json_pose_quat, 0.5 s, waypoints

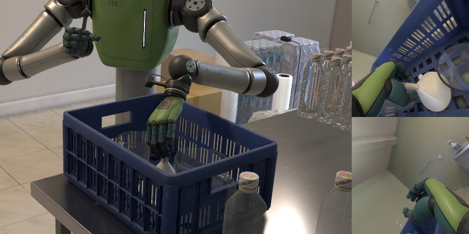R 440 17 359, 50 85 18, 80 -53 29, 24, tips 15 27 124, 21 66 125, 4 66 125, -13 68 121, -27 69 109. L 603 293 124, 12 23 -97, -94 33 -4, 28, tips 14 -25 124, 21 -69 126, 4 -68 125, -13 -69 122, -28 -71 110. Camera 1832 641 692, -91 -24 -35, -27 96 6
{"right": {"position": [0.440, 0.017, 0.359], "rotation": [0.280, -0.504, -0.398, -0.714], "gripper": 0.024, "thumb": [0.015, 0.027, 0.124], "index": [0.021, 0.066, 0.125], "middle": [0.004, 0.066, 0.125], "ring": [-0.013, 0.068, 0.121], "little": [-0.027, 0.069, 0.109]}, "left": {"position": [0.603, 0.293, 0.124], "rotation": [0.116, -0.576, 0.807, 0.059], "gripper": 0.028, "thumb": [0.014, -0.025, 0.124], "index": [0.021, -0.069, 0.126], "middle": [0.004, -0.068, 0.125], "ring": [-0.013, -0.069, 0.122], "little": [-0.028, -0.071, 0.110]}}

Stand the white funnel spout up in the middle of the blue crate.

{"right": {"gripper": 0.025, "ring": [-0.012, 0.068, 0.121]}, "left": {"position": [0.599, 0.288, 0.161], "gripper": 0.029, "thumb": [0.015, -0.024, 0.124], "middle": [0.004, -0.069, 0.125]}}
